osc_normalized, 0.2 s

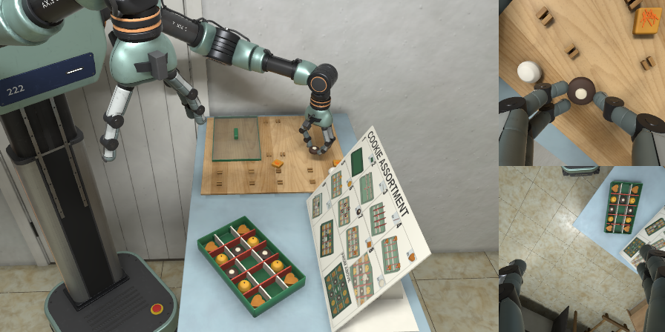R 623 -10 1379, 0 0 -100, 0 100 0, 126, tips 0 -75 146, 12 74 147, -12 74 147. L 420 637 921, 0 0 -100, -99 -15 0, 27, tips 0 22 145, 12 -23 147, -12 -20 146. Base. Camera 1111 -264 1741, -58 52 -63, 67 74 0

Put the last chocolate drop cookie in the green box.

[0.002, -0.002, -0.002, 0.000, 0.000, 0.000, -1.00, 0.000, 0.000, 0.000, 0.000, 0.000, 0.000, 0.000, 0.000, 0.000, 0.102, -0.275, 0.004, 0.000, 0.000, 0.000, 0.84, 0.000, -0.013, -0.007, 0.000, 0.013, 0.000, 0.000, 0.009, -0.003, 0.000, 0.000, 0.000]
